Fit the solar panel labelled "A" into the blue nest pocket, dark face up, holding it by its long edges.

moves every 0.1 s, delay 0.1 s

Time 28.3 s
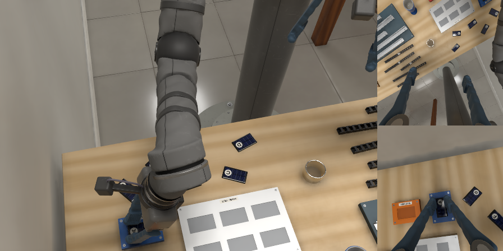C557 R473690308464593492479501598020e495655393 L563626368500600500412500547124e646562370

R496501499
R496501499
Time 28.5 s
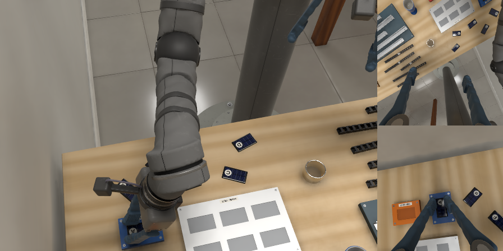C557 R473690308464593492479500598020e494655393 L563626368500600500412500547124e646562370

hold
hold
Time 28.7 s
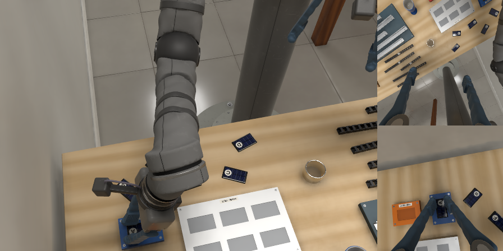C557 R472690308464593492479500598020e494655393 L563626368500600500412500547124e646562370

R498501500
hold
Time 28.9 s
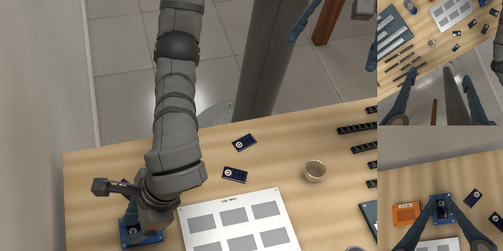C557 R472690308464593492479500598020e494655393 L563626368500600500412500547124e646562370

hold
hold
R500501500500500500521
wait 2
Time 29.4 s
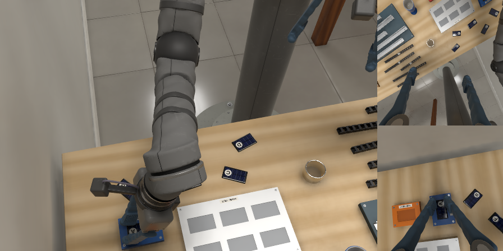C557 R472690308464593492479500598020e494655393 L563626368500600500412500547124e646562370

hold
R499502501
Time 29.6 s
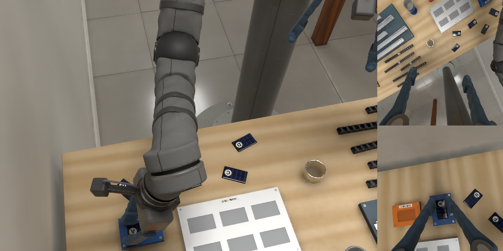C557 R472690308464593492479501598031e494654393 L563626368500600500412500547124e646562370

hold
hold
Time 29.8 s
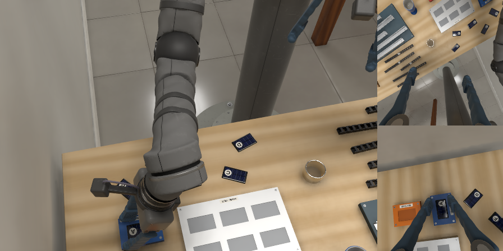C557 R472690308464593492479500598040e494654393 L563626368500600500412500547124e646562370

R499500501
R499496501e494498500
R500489501
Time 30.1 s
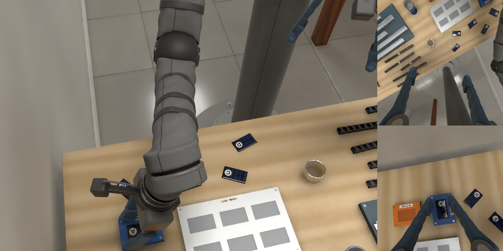C557 R472690308464593492479500598041e494654393 L563626368500600500412500547124e646562370

R502481501
R506472501
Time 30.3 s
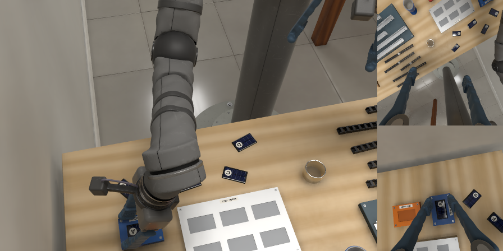C557 R471689308463593492479500598041e493654393 L563626368500600500412500547124e646562370

R510466502
R515464503
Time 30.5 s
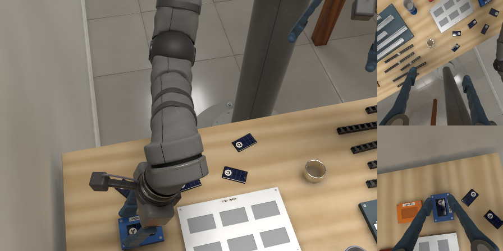C557 R473683308463593492479501598041e491653392 L563626368500600500412500547124e646562370

R519465503e496488490
R523468503e526494491
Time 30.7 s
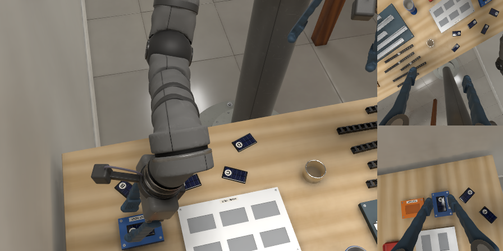C557 R475679309463593491479501598041e490652391 L563626368500600500412500547124e646562370

R523472504e550498492
R522477505501500500500e560499494
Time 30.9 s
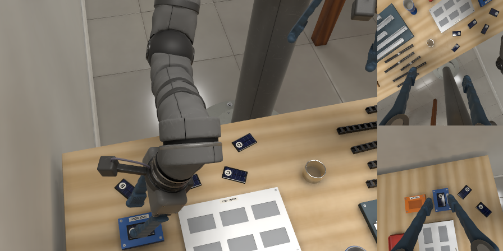C557 R478674309463593491479501598041e491650390 L563626368500600500412500547124e646562370

R517484505e551498496
R512490504e537497498 L500500500
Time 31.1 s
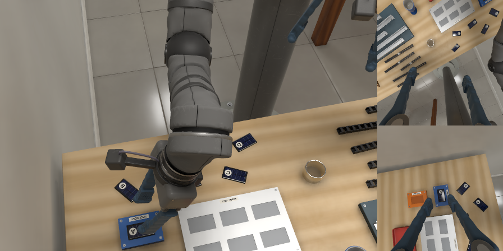C557 R481670310464593491478501598041e500650389 L563626368500600500412500547124e646562370

hold
hold
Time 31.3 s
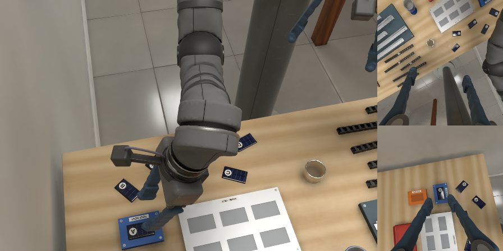C557 R483668310464593492479500598041e507650388 L563626368500600500412500547124e646562370

hold
hold
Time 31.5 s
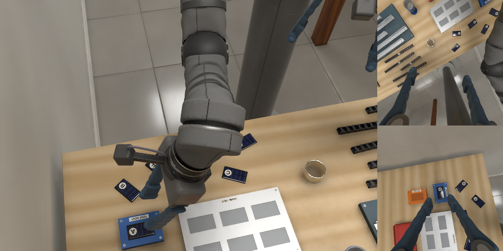C557 R484668311463593492479500598041e509650388 L563626368500600500412500547124e646562370

hold
hold
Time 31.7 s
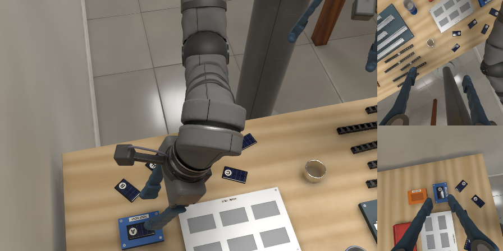C557 R484668311463593492479500598041e509650388 L563626368500600500412500547124e646562370

hold
hold
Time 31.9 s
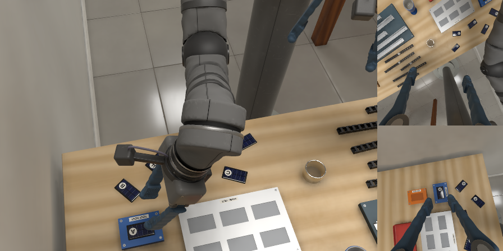C557 R484668311463593492479500598041e509650388 L563626368500600500412500547124e646562370

hold
hold
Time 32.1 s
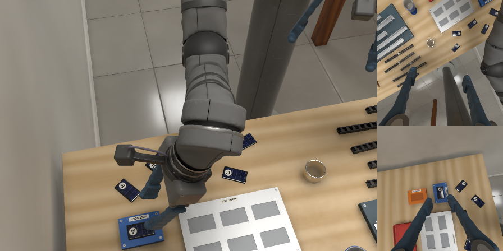C557 R484668311463593492479500598041e509650388 L563626368500600500412500547124e646562370

hold
